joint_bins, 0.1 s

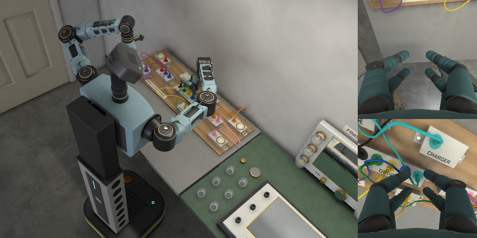R joints 87 7 -95 52 91 -83 120, 583 -42 107, 1 0 -100, 26 -96 0, 20, tips 19 -19 131, 19 18 131, -19 18 131, -19 -19 131. L joints 105 74 -76 128 112 -109 136, 343 265 300, 0 0 -100, -22 -98 0, 27, tips 19 22 131, 19 -22 131, -19 -22 131, -19 22 131. Torso joints 688. Base. Camera -527 -733 1500, 50 36 -79, 66 -75 7

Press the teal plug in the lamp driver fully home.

126 126 128 123 127 130 126 48 128 128 128 128 128 128 128 128 128 128 128 128 128 128 128 128 128 128 128 63 128 128 128 128 128 128 128 128 128 128 128 128 128 128 128 128
